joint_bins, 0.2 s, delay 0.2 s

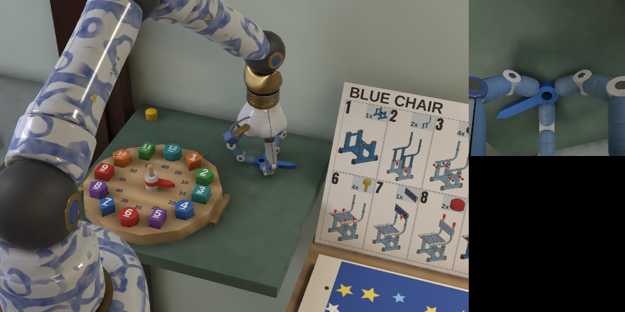R joints -3 59 -29 82 35 48 -75, 584 -146 0, 1 1 -100, 81 59 1, 20, tips 0 -18 133, 16 9 133, -16 9 133. Torso joints 542. Base. Camera -544 -453 935, 75 24 -62, 30 -95 0

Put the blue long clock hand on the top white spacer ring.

128 125 128 130 127 129 127 8 128 129 128 127 128 128 129 127 128 128 128 128 128
